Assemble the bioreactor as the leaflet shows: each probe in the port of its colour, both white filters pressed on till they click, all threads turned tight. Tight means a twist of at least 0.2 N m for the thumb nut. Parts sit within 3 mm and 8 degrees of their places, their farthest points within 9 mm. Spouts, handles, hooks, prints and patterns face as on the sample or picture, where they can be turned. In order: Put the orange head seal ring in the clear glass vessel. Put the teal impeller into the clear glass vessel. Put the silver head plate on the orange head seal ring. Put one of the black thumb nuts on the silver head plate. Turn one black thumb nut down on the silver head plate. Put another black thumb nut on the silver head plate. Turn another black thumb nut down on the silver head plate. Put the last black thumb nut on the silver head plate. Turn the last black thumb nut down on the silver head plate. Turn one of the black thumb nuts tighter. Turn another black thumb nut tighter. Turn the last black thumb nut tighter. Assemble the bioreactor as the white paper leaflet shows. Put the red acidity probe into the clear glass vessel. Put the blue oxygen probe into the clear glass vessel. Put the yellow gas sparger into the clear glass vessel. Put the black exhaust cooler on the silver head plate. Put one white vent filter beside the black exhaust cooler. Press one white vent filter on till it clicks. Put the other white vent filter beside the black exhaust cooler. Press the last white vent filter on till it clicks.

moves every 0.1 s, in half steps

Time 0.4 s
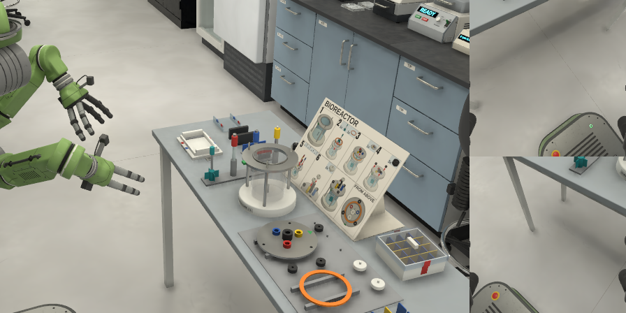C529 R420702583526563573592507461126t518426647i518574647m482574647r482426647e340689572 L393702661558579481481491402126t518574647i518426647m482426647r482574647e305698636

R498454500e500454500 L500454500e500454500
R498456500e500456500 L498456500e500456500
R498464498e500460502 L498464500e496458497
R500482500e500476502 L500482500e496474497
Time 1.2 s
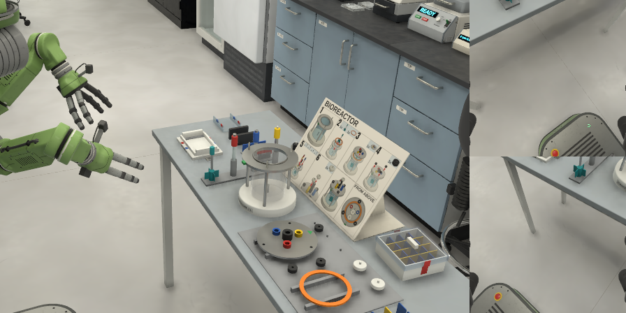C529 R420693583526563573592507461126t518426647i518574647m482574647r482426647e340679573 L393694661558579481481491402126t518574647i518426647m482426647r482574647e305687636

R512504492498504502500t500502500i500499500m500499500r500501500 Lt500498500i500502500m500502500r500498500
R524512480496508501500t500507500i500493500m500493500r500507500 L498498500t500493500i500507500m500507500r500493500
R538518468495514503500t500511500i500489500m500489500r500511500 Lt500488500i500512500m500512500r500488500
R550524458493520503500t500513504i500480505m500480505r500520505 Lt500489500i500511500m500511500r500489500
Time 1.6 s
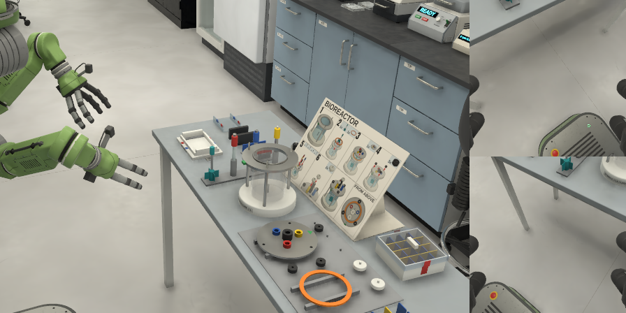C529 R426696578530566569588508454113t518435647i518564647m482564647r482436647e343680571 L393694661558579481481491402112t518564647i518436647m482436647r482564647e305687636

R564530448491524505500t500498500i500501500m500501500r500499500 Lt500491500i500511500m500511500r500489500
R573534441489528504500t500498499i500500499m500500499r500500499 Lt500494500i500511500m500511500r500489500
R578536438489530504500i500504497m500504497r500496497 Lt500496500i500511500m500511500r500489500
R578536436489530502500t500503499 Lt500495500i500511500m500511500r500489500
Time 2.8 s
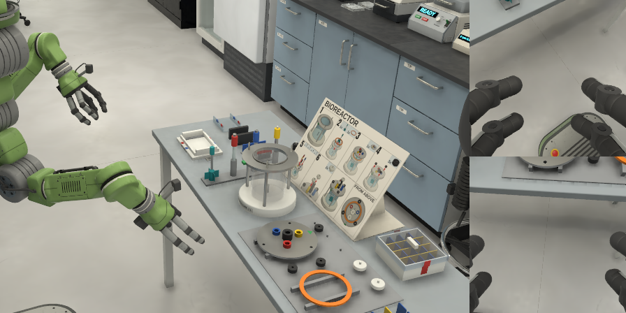C529 R469717543555577533550501413107t518438647i518561647m482561647r482439647e368689557 L393694661558579481481491402046t518534647i518471647m482471647r482529647e305687636

R512506490 Lt500495499i500509498m500509498r500491498
Ri500501500m500501500r500499500 Lt500480493i500531488m500531488r500469488
Lt500498500i500502500m500502500r500498500
Lt500500501i500492502m500492502r500508502
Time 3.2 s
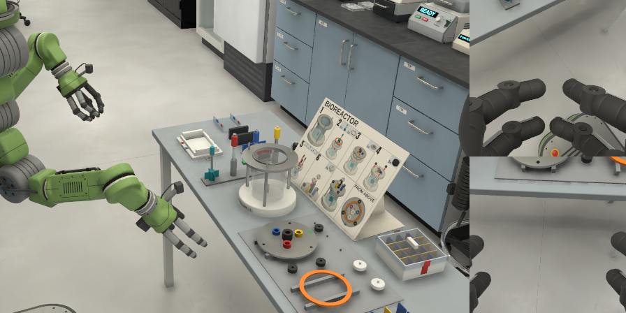C529 R470718543556577531549500413108t518438647i518562647m482562647r482438647e369689557 L393694661558579481481491402020t518522645i518486643m482486643r482514643e305687636

Li500484505m500484505r500516505
Lt500502501
hold
R498498502
hold
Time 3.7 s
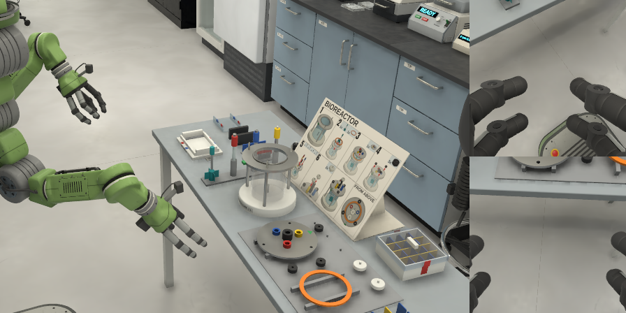C529 R470718543556577531549500413108t518438647i518562647m482562647r482438647e369689557 L393694661558579481481491402035t518526647i518475646m482475646r482525646e305687636

hold
R498498500
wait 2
L499500506502496500500
L500504514502492502500
L502508525504486503500
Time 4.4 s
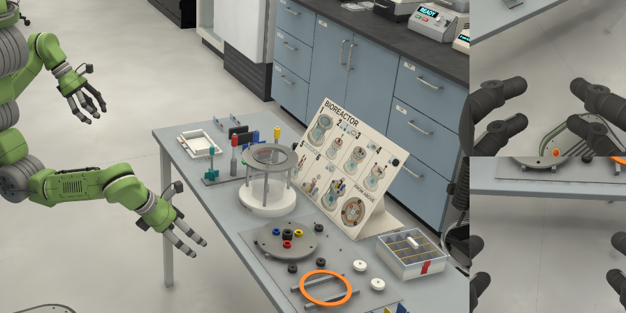C529 R470718543556577531549500413108t518438647i518562647m482562647r482438647e369689557 L393694662558580483484492402035t518526647i518475646m482475646r482525646e305687636

L504512537508480503500
L504514547510474504500
L504514560511468504500
L502514569513464504500
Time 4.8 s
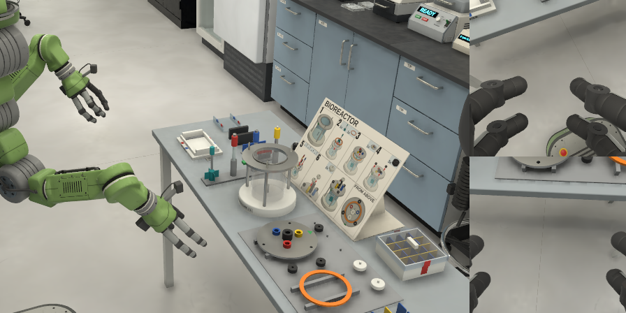C529 R470718543556577531549500413108t518438647i518562647m482562647r482438647e369689557 L394697672557582499502497400035t518526647i518475646m482475646r482525646e305688637

L501514577516458503500e503500505
Re500508500 L500510585518454501500e499496504
L498502593523450498500e501496504
L495494599525448494500e503500507
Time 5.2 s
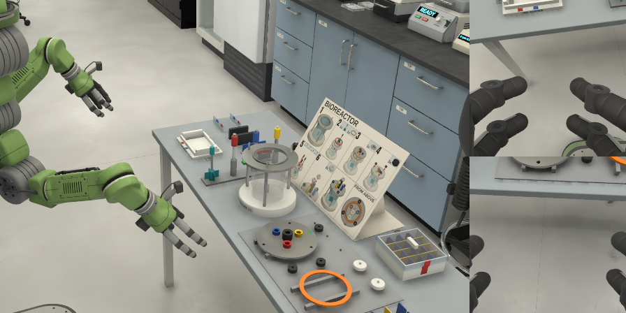C529 R470718543556577531549500413108t518438647i518562647m482562647r482438647e369690557 L394700691552581527533510406035t518526647i518474646m482474646r482526646e306688638

L493484602530448489500e503500507
L492474604533448485500e505502507
L493460602538450480500e507502509
L494448594541454475500e505502507
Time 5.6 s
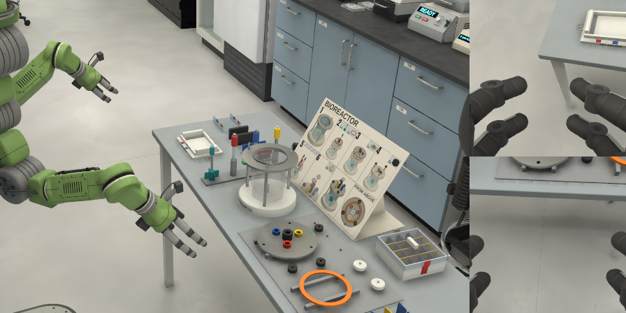C529 R470717543556577531549500413108t518438647i518562647m482562647r482438647e369689557 L393694714543566561566523429035t518526647i518474646m482474646r482526646e308688640

L500434585546460469500e505500507
L506420572548466466500e507500509
Re500500500 L515410555551476462500e505498509
L526402537554488458500e507500507
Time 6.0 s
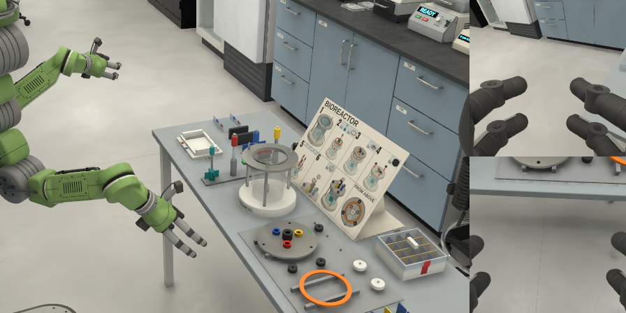C529 R470718543556577531549500413108t518438647i518562647m482562647r482438647e369689557 L394678730536532588586524456035t518526647i518474646m482474646r482526646e310688642

L540400515554500458500e507500507
Re500500500 L554402493551512460500e507500507
Re500502500 L568408469549524462500e509498508
Re500504500 L582422447544536467500e509500508
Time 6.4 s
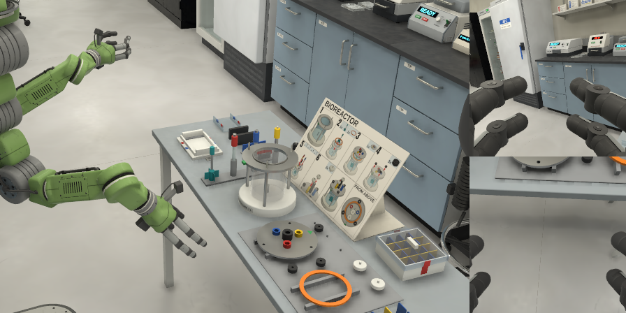C529 R470718543556577531549500413108t518438647i518562647m482562647r482438647e369689557 L406656730545488589589514457035t518526647i518474646m482474646r482526646e311688644

L592440426539548476500e511502508
Re500504500 L599460409531556483500e509500506
Re500504500 L601482398524562492500e509498506
L598504391514566502500e511498506
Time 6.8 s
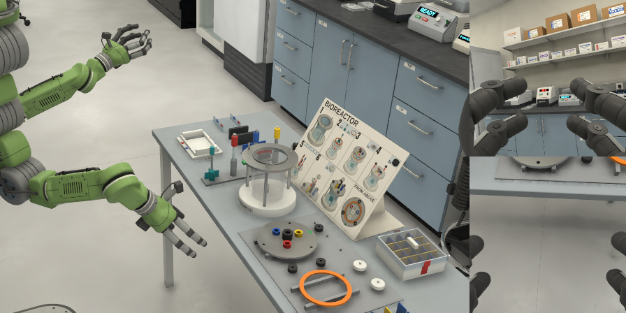C529 R470718543556577531549500413108t518438647i518562647m482562647r482438647e369690557 L427646711569463562570515430035t518526647i518474646m482474646r482526646e314688645

Re500502500 L592524390506566511500e511498506
Re500504500 L581538394501562520500e513496506
Re500504500 L569552406493556529500e515496507
Re500504500 L554560420488548534500e515496505
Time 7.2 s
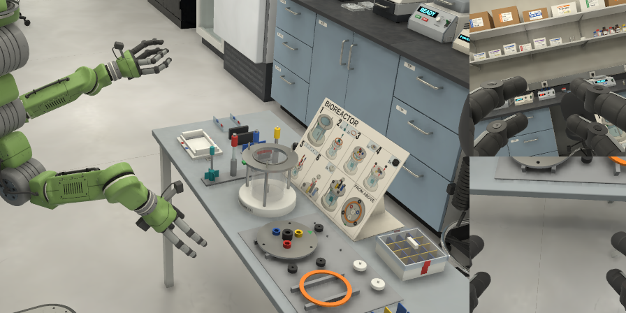C529 R470718543556577531549500413108t518438647i518562647m482562647r482438647e369691557 L446654689593473526532521408035t518526647i518474646m482474646r482526646e317687646

Re500504500 L539566436483540540500e515494505
Re500504500 L524570453480530545500e515490505
Re500504500 L508570475478518547500e513490504
Re500504500 L497568493477508549500e513488504
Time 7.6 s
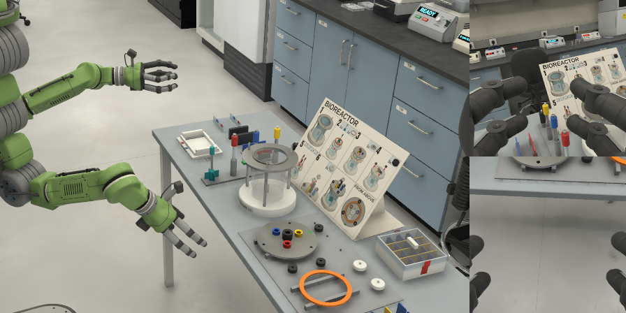C529 R470718543556577531549500413108t518438647i518562647m482562647r482438647e369691557 L452670678600505507506513401035t518526647i518474646m482474646r482526646e320685648

Re495490503 L486564508477498549500e515488507
Re493486503 L478560521478490547500e515488507
Re493486503 L468556531480482543500e513490506
Re493488503 L461550538483476542500
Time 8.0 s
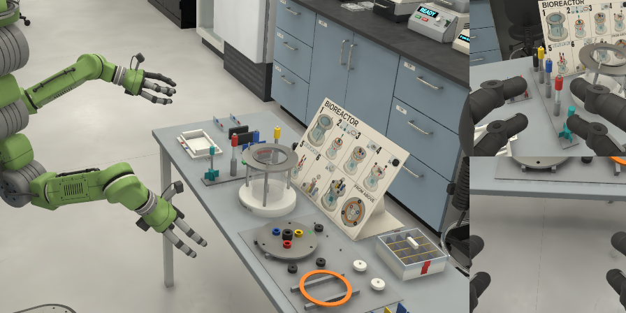C529 R470718543556577531549500413108t518438647i518562647m482562647r482438647e369692556 L448684682592538509510500400035t518526647i518474646m482474646r482526646e322683649

Re493488503 L456542543483470538500
Re493488503 L453534547486468534500
Re493488503 L451526548489466531500
Re493488503 L449520546491466527500
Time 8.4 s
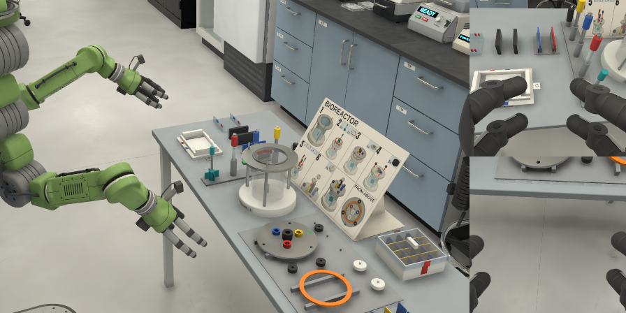C529 R470718543556577531549500413108t518438647i518562647m482562647r482438647e369692556 L438693692576561523533495406035t518526647i518474646m482474646r482526646e324681649

Re493488503 L452512543494466523500
Re493486503 L455506539495468517500
Re493486503 L458504533495472515500
Re493486503 L463502528498476512500
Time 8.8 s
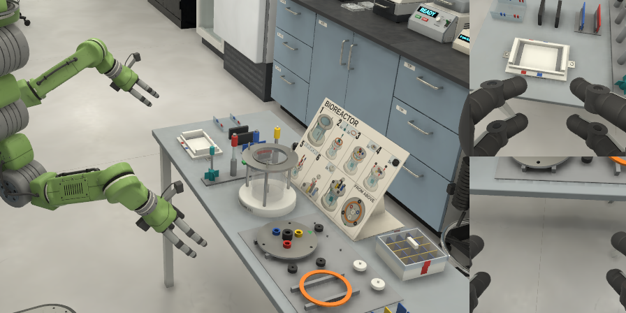C529 R470718543556577531549500413108t518438647i518562647m482562647r482438647e369692556 L428695701560572535554497416035t518526647i518474646m482474646r482526646e325679650

Re493486503 L470500523500480510500
Re493486503 L475500518501484508500
Re493486503 L482498511499488504500
Re493486503 L489498506500494502500
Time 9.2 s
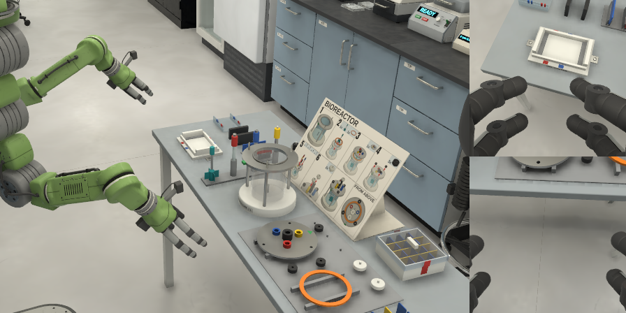C529 R470718543556577531549500413108t518438647i518562647m482562647r482438647e369692556 L423695705551575542564500423035t518526647i518474646m482474646r482526646e326678650

Re493486503
Re493486503
Re493486503
Re493486503
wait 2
B501499500
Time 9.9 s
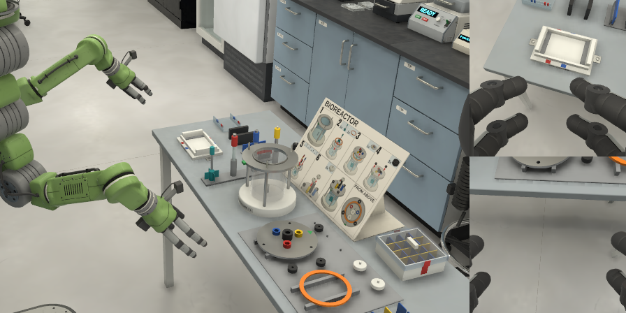C529 R470718543556577531549500413108t518438647i518562647m482562647r482438647e369692556 L423695705550576542564500423035t518526647i518474646m482474646r482526646e326678650

B505495502
B512489504
B519481507
R507504497500500500500 B527474509
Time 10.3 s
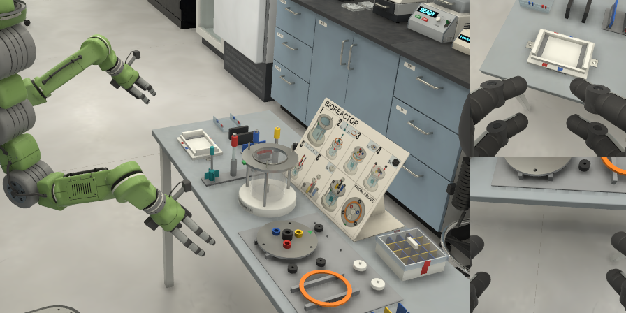C529 R477717543556576532550500413108t518438647i518562647m482562647r482438647e375692555 L427695705550575543565500424035t518526647i518474646m482474646r482526646e331678648

B534467511
B539462513
B543458515
B547455516
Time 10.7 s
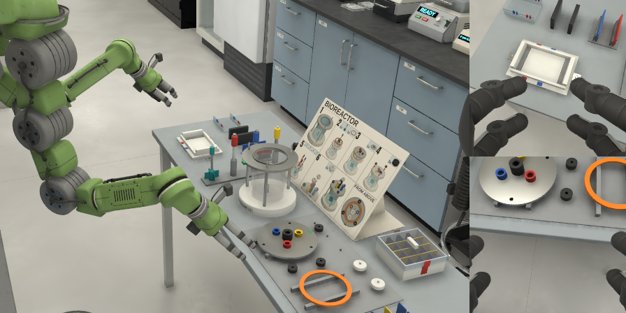C529 R503717541554577534553500415108t518438647i518562647m482562647r482438647e398692550 L446695700548575545568500427035t518526647i518474646m482474646r482526646e350678641

B549453516
B550452517
B550453517
B549454517
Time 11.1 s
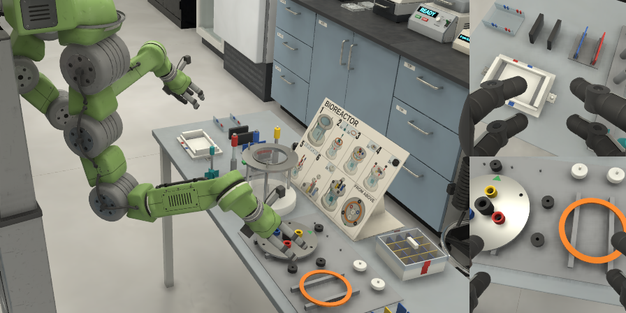C529 R533718540553577537557500418108t518438647i518562647m482562647r482438647e428692544 L469695697546576547572500430035t518526647i518474646m482474646r482526646e376678633

B546456516
B543459514
B538463513
B532469511
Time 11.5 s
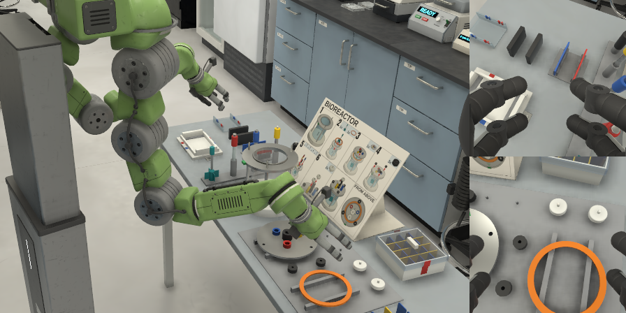C529 R559718542551577539561500421108t518438647i518562647m482562647r482438647e454692541 L488696695543576549575500433035t518526647i518474646m482474646r482526646e398678627

B525475509
B519482506
B511489504
hold
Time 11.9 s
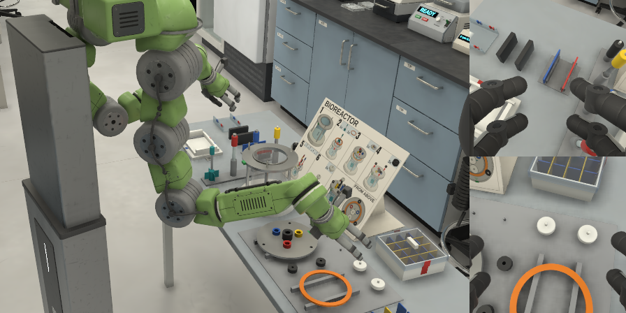C529 R569718542550577540562500422108t518438647i518562647m482562647r482438647e466692540 L496696695542576550576500435035t518526647i518474646m482474646r482526646e408678625

hold
L494498500
hold
hold
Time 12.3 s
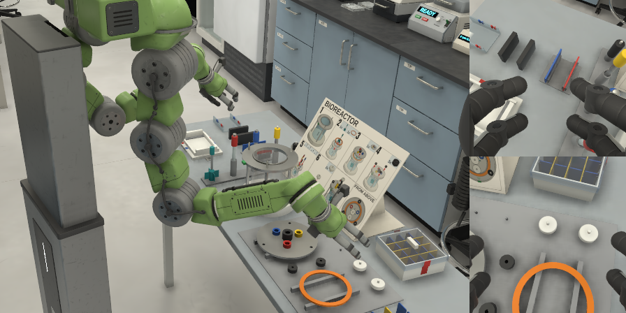C529 R567717542551576540562500422108t518438647i518562647m482562647r482438647e466692540 L494695695543575550576500435035t518526647i518474646m482474646r482526646e408678625

hold
hold
hold
hold
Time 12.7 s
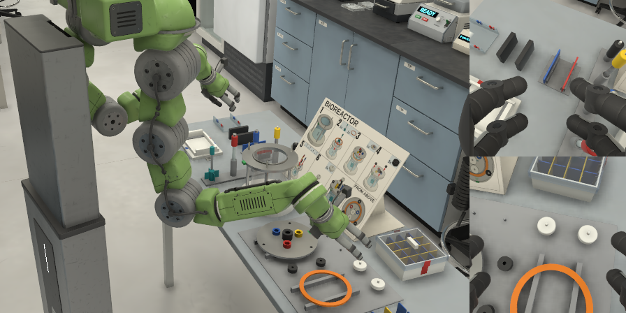C529 R568718542550577540562500422108t518438647i518562647m482562647r482438647e466692540 L495696695543576550576500435035t518526647i518474646m482474646r482526646e409678625

hold
Rt500496499i500504499m500504499r500496499
Rt500484496i500516496m500516496r500484496
Rt500471488i500529489m500529489r500471489
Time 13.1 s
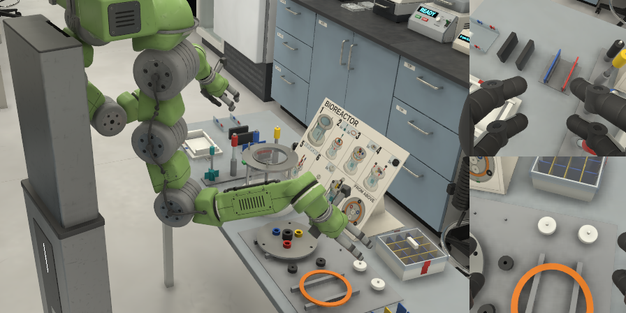C529 R568717542550577540562500422126t518428644i518572645m482572645r482428645e466692540 L495695695543576550576500435035t518526647i518474646m482474646r482526646e409678625

Rt500470485i500534484m500534484r500466484
Rt500477484i500525485m500525485r500475485
Rt500488491
Ri500505496m500505496r500495496
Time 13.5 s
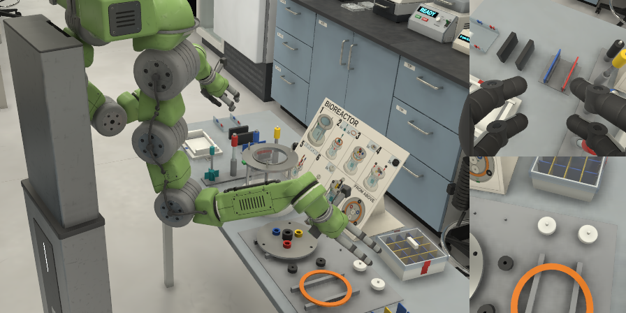C529 R568717542550577540562500422126t518400628i518600630m482600630r482400630e466692540 L495695695543576550576500435035t518526647i518474646m482474646r482526646e409678625

hold
Rt500501500i500499501m500499501r500501501
R496508499t500507505i500491505m500491505r500509505
R492522493t500512509i500487508m500487508r500513508
R487540489t500512510i500488508m500488508r500512508
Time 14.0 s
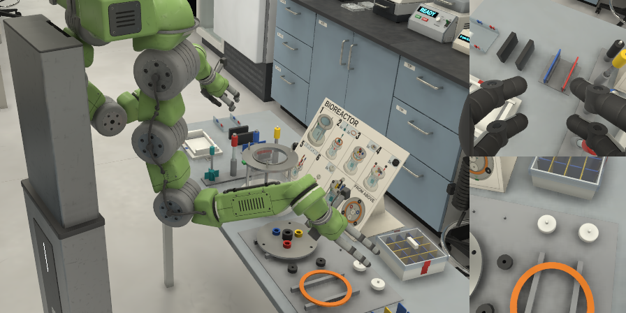C529 R568720542550577540562500422126t518405632i518594634m482594634r482406634e465692540 L495696695543576550576500435035t518526647i518474646m482474646r482526646e409678625

R484552486t500511509i500488508m500488508r500512508
R479564482t500508506i500494504m500494504r500506504
R479570482t500504503i500495504m500495504r500505504
R482566485t500501500i500497502m500497502r500503502
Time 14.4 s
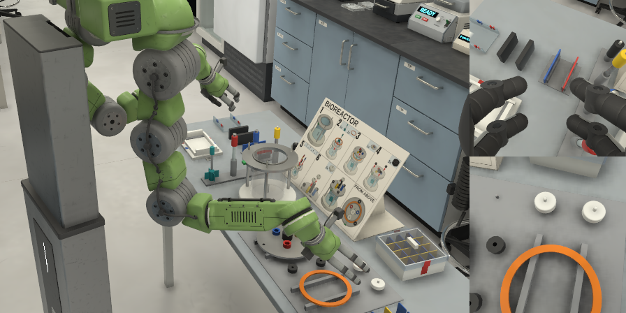C529 R564733539550577540562500422126t518417641i518584641m482584641r482416641e461692541 L495695695543576550576500435035t518526647i518474646m482474646r482526646e409678625

R487556489t500511504i500481507m500481507r500519507
R490548492t500501501i500499500m500499500r500501500
R493542496t500507503i500487505m500487505r500513505
R497534497t500497500i500507498m500507498r500493498
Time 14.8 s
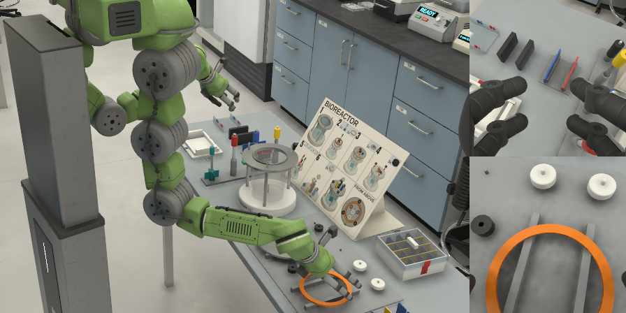C529 R562744537550577540562500422126t518421643i518575645m482575645r482425645e460693542 L495695695543576550576500435035t518526647i518474646m482474646r482526646e409678625

R496530499t500497498i500507497m500507497r500493497
R496520499t500495498i500509496m500509496r500491496
hold
hold
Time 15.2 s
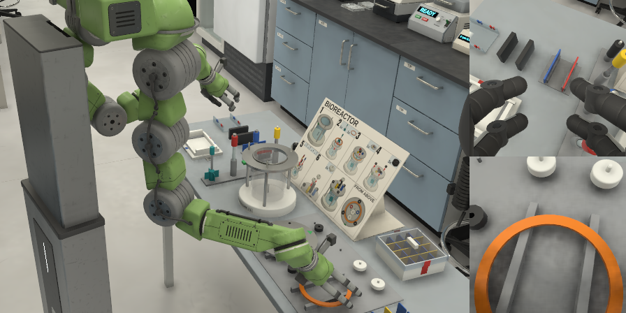C529 R562749536550577540562500422126t518418642i518582642m482582642r482418642e460693542 L495695695543576550576500435035t518526647i518474646m482474646r482526646e409678625

R497498501
Rm500498502r500502502
Rm500487504r500513504
Rm500488504r500512504
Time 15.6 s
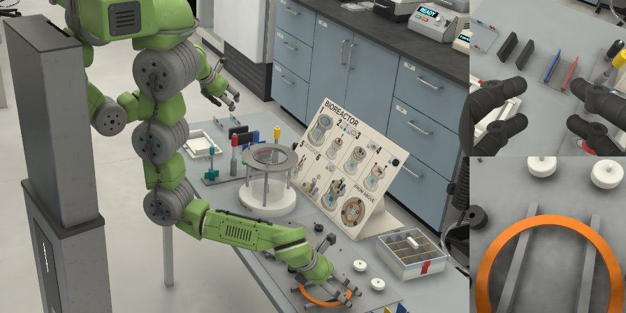C529 R562749537550577540562500422126t518418642i518582642m482575645r482425645e460693542 L495695695543576550576500435035t518526647i518474646m482474646r482526646e409678625

Rm500490502r500510502
Rm500489502r500511502
Rm500487503r500512503
Rr500512503
Rm500488503
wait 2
R505486504497502503500
R513470511493502508500
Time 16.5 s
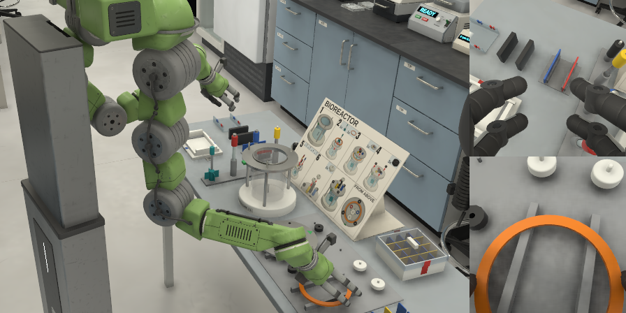C529 R563748537550577539562500421126t518418642i518582642m482573645r482427645e460693542 L495695695543576550576500435035t518526647i518474646m482474646r482526646e409678625

R523454519488500515500
R528442529485500518500
R530434548485500518500
R526432570488500517500
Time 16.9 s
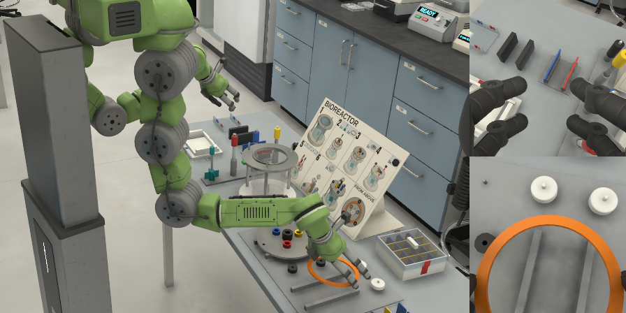C529 R568737543540586531561499421126t518418642i518582642m482573645r482427645e468692540 L495695695543576550576500435035t518526647i518474646m482474646r482526646e409678625

R524436584491498514500
R520438589492498510500
R510440592495500509500
R506440593496500507500
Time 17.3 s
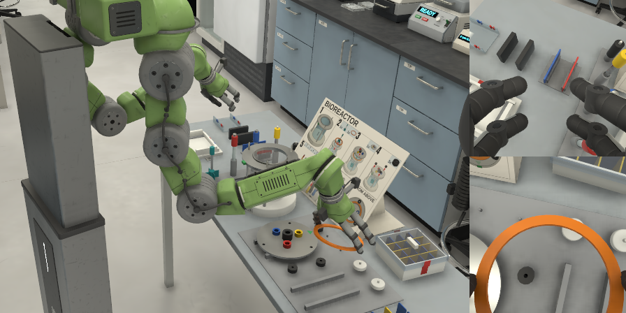C529 R572724562533591525562499421126t518418642i518582642m482573644r482427645e478690542 L495695695543576550576500435035t518526647i518474646m482474646r482526646e409678625

R498444592
R493446595499500502500
R483448593
R476450593503500499500
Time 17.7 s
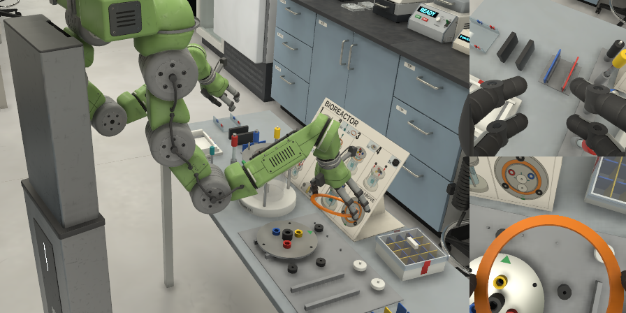C529 R571713582531592523562499421126t518418642i518582642m482573645r482427645e484687548 L495695695543576550576500435035t518526647i518474646m482474646r482526646e409678625

R472454594e509494529
R469456595505498498500e509494530
R463458595506500496500e500496530
R454464592506500494500e488498528
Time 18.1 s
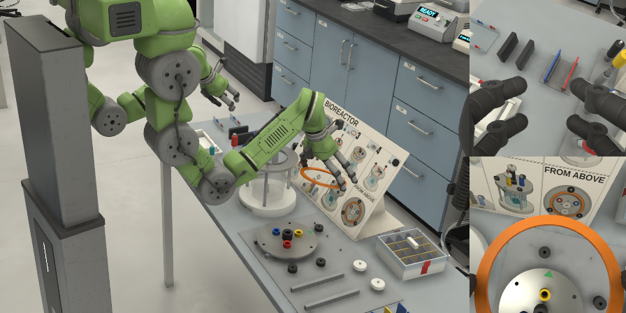C529 R565704602534591525561499421126t518418642i518582642m482573645r482427645e485685554 L495695695543576550576500435035t518526647i518474646m482474646r482526646e409678625

R444474589507500492500e478502522
R437480586510500491500e469506515
R430488582511502487500e463512508 Le502498501
R425494578511502487500
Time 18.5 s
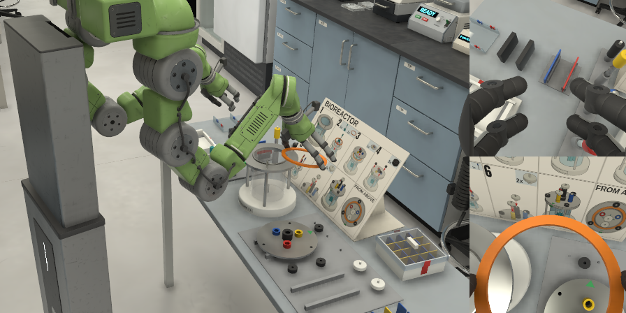C529 R552699621541586530561499420126t518418642i518582642m482573645r482427645e479686558 L495695695543576550576500435035t518526647i518474646m482474646r482526646e409678625

R423496575511502487500
R427496572511502487500
R435498564510500489500
R445498555510500491500
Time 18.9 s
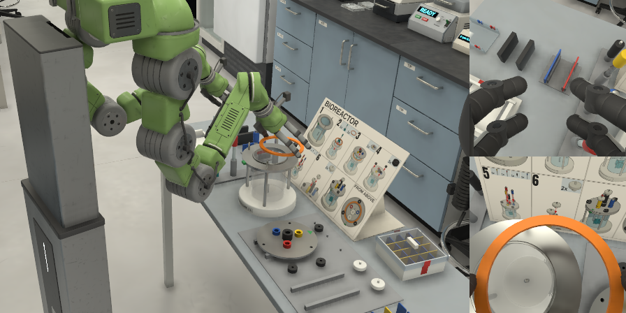C529 R537699637549580535559499419126t518418642i518582642m482573645r482427645e471688558 L495695695543576550576500435035t518526647i518474646m482474646r482526646e409678625

R458498541506500494500
R472498526504500495500
R485498512
hold
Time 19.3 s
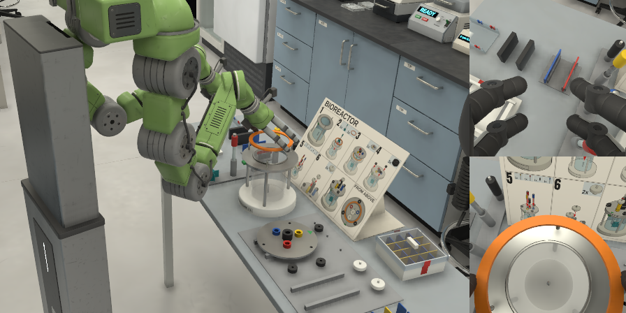C529 R531698643552577537559499419126t518418642i518582642m482573645r482427645e469688559 L495696695543576550576500435035t518526647i518474646m482474646r482526646e409678625

hold
hold
hold
hold
R499500496
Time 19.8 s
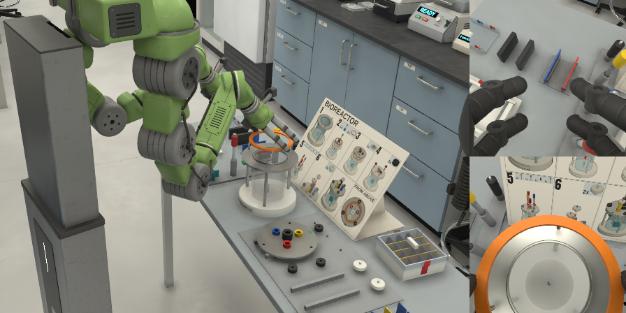C529 R531698643552577538559499419126t518418642i518582642m482573645r482427645e469688559 L495696695543576550576500435035t518526647i518474646m482474646r482526646e409678625

hold
hold
hold
R501514498502500501500 L494502487500506500500
R503530499 L490504473499510502500
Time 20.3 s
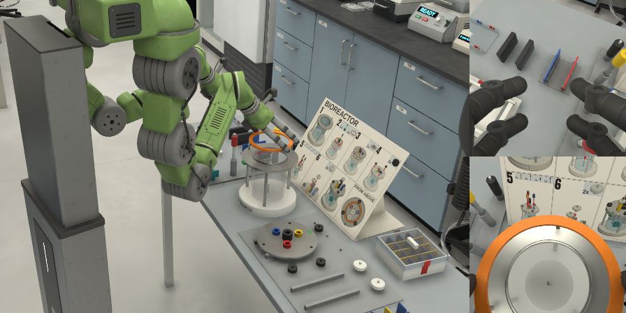C529 R531700643552577538559500419126t518418642i518582642m482573645r482427645e469689558 L495696694544576549575500434035t518526647i518474646m482474646r482526646e408678625

R501534498502500501500 L483508458499516502500
R498530499 L480508449499522502500
R499528497 L475512437497528501500
R499524497 L473514431498530499500
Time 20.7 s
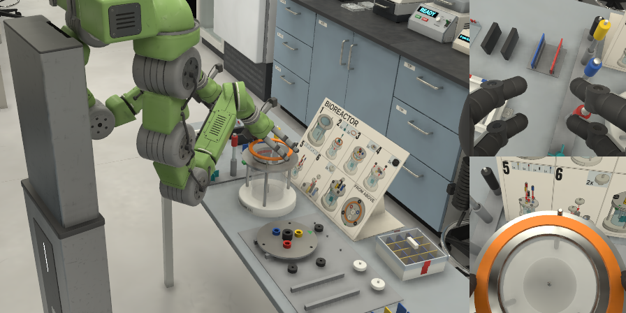C529 R531707643552577538559501419126t518418642i518582642m482573645r482427645e468690556 L491698684549577541564500423035t518526647i518474646m482474646r482526646e400678619

R499520497 L473514438500528500500
R501518498 L478512448500524500500
R501512498 L485508459500518500500
L489506471500512500500
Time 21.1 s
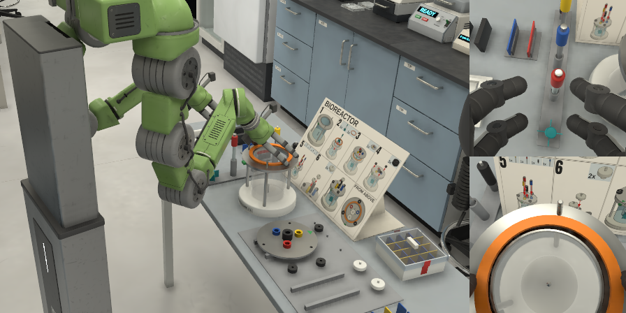C529 R532710643552576538559501419126t518418642i518582642m482573644r482427645e467690555 L487700672556576532549500413035t518526647i518474646m482474646r482526646e390677613

R498500499 L494502485
L498500495
R498500499502500501500
hold
hold
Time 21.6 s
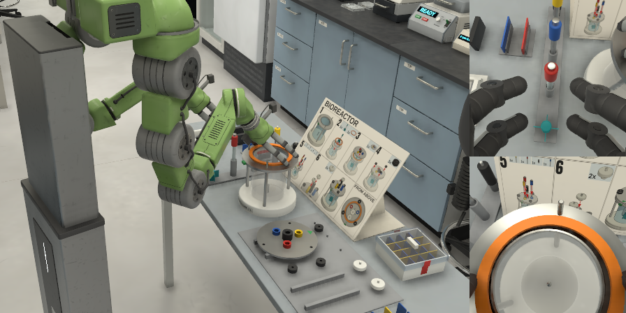C529 R532711643552576539559501419126t518418642i518582642m482573644r482428645e467690554 L486701670557577531547500412035t518526647i518474646m482474646r482526646e388677612

R498500499
R497500501
hold
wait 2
Rm500494502r500505502 Lt500499500i500501500m500501500r500499500
